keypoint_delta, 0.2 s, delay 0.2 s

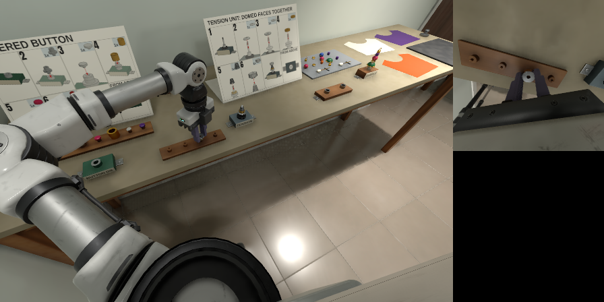R -87 455 446, 1 100 0, 57 -1 82, 24. Base. Camera 1350, 0 77 64, 100 0 0

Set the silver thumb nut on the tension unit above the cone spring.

R503477503515500518487500480
